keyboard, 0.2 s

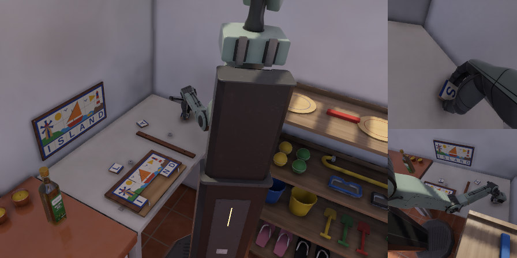R 35 1117 1683, 0 100 0, 15 0 99, 51, tips 20 20 149, 30 90 150, 8 90 150, -14 49 71. Base. Camera 1145, 5 59 81, 100 -8 0

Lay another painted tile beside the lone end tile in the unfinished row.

> a1 r23 s6 q1 x15 ring 0 1 -2
